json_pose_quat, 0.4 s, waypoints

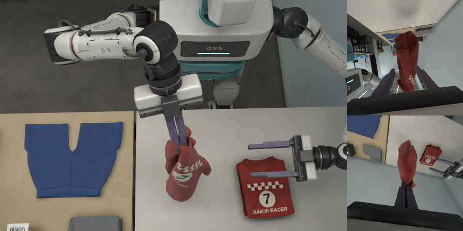R 476 -105 549, 53 18 -83, -21 97 8, 3. L 476 113 322, 3 -99 -14, 100 3 0, 70. Base. Camera 621 -116 1246, -29 -1 -96, 0 100 -1
{"right": {"position": [0.476, -0.105, 0.549], "rotation": [0.285, -0.089, 0.952, 0.068], "gripper": 0.003}, "left": {"position": [0.476, 0.113, 0.322], "rotation": [0.471, 0.526, 0.540, -0.458], "gripper": 0.070}, "base": [0.000, 0.000, 0.000]}

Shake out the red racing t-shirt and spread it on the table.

{"right": {"position": [0.477, -0.105, 0.546], "rotation": [0.265, 0.038, 0.957, 0.110], "gripper": 0.001}}
